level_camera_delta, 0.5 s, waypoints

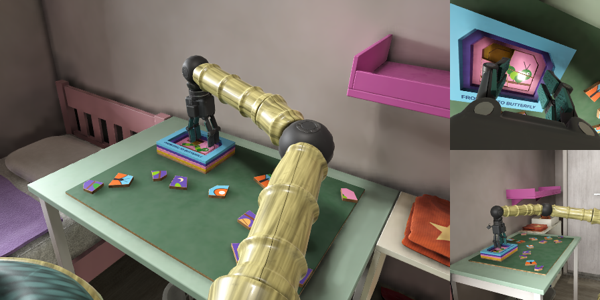R -59 543 1057, 10 99 -3, 81 -10 -58, 66. Camera 619, 1 49 87, 100 -2 0

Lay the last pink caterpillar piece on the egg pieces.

R493506311502481511482
